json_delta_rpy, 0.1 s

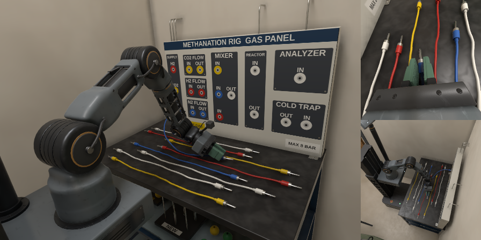R 548 -119 32, 14 -84 -53, -99 -16 -1, 14. Base. Camera -157 -483 485, 74 57 -35, 58 -81 -10

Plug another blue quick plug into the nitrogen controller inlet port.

{"arm": {"position": {"x": 1.4, "y": 7.1, "z": 11.6}, "rotation": {"roll": -0.2, "pitch": 0.1, "yaw": 3.1}, "grip": 0.00}}
